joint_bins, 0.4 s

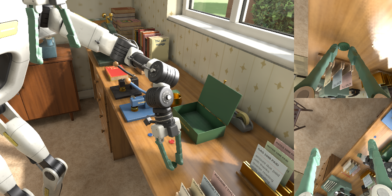R joints 169 4 -100 99 -75 48 -172, 434 -4 457, 0 0 -100, 0 100 0, 124. L joints 92 16 -63 61 -65 -31 83, 752 117 45, 35 -22 -91, 52 86 -1, 27. Torso joints 434. Camera 869 -408 638, -34 79 -52, 92 40 0

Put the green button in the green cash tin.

128 128 128 128 128 128 128 255 135 132 135 138 108 125 142 49 128
